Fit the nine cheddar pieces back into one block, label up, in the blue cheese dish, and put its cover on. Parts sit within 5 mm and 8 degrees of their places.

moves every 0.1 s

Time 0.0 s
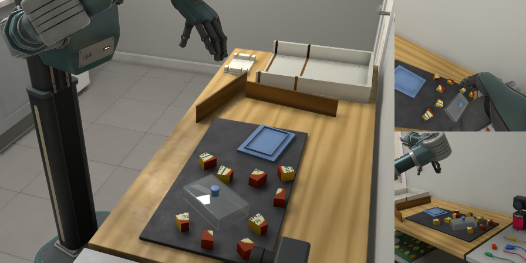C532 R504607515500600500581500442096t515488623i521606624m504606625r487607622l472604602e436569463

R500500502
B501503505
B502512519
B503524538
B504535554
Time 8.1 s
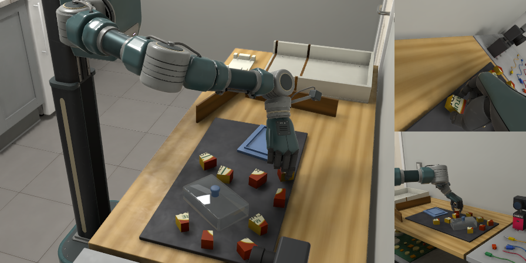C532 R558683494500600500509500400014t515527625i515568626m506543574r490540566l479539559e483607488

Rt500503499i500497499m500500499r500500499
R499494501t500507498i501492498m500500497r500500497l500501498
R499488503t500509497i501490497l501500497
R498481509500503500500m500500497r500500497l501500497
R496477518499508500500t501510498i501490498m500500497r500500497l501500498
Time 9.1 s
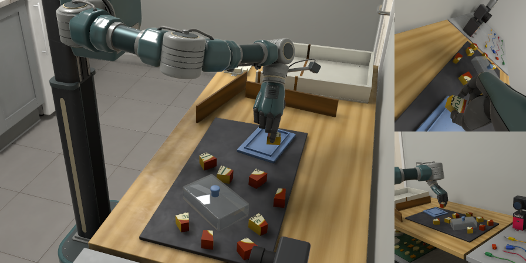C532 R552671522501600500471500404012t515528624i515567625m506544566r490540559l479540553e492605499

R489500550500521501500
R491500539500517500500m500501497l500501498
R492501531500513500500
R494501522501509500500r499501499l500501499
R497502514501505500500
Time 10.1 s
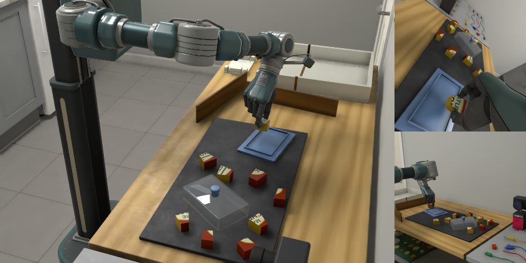C532 R548672540501600500447500415013t515528624i515567625m506545563r490543556l478541551e500604513

R500497500500501500500
hold
hold
hold
hold
R498501497499500499500
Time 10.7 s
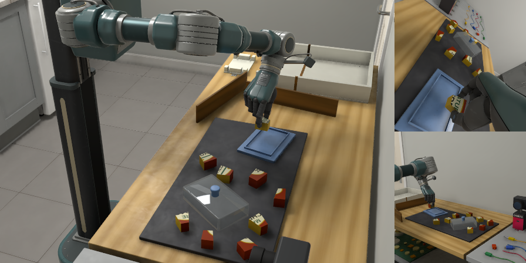C532 R548672540500600501447500415013t515528624i515567625m506545563r490543556l478541551e501599514

R497503493498500499500
R497507494
R498510498
R499511501
R499510501
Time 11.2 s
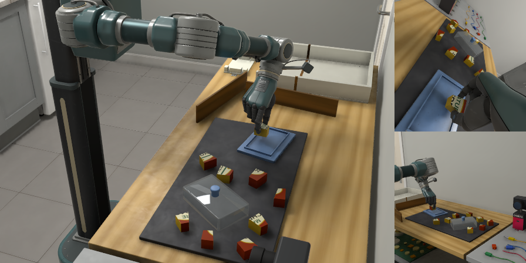C532 R547676537501600499447499415013t515528624i515567625m506545563r490543556l478541551e500601513

R499508501
R499507501
R499505502
R498504502
R498502502
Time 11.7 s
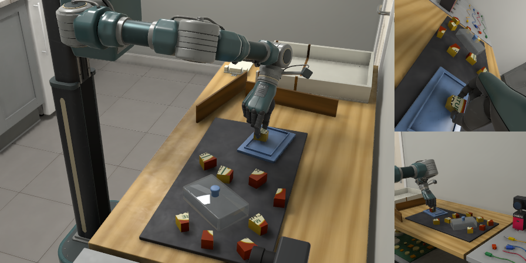C532 R547680537501600499447499415013t515528624i515567625m506545563r490543556l478541551e500603513

hold
R499500501
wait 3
R500500501t501505499i501495499
Rt501500500i500499500
R499500502t500499500i500501500
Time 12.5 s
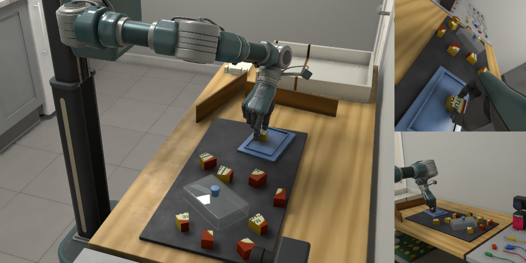C532 R547680537501600499447499415014t516527624i515568625m506545563r490543556l478541551e500603513

Rt500498500i500502500
Rt499498500i500502500
R499499501t500497500i500503500
R499494501t500491500i500508500m500499504r500499504l500500502
R500488500t500491500i500507500m500498507l500499503
